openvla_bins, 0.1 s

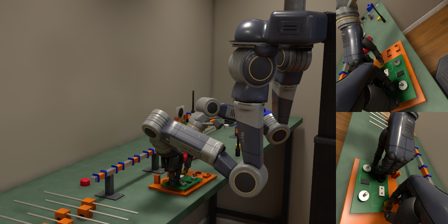R 46 199 1592, -1 98 19, -86 9 -50, 6, tips 13 31 124, 16 60 125, 7 44 70, -10 42 62, -21 40 56. L 21 219 1491, -1 98 20, -37 18 -91, 4, tips 16 -33 124, 16 -61 125, 6 -44 74, -10 -40 66, -21 -39 60. Base. Camera 533, 1 -98 -19

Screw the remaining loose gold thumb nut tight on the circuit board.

128 128 128 128 128 128 32 128 126 128 127 130 128 128 128 128 128 128 128 128 128 128 128 128 128 128 128 128 7 128 128 128 128 128 128 128 128 128 128 128 128 128 128 128 128 128 128
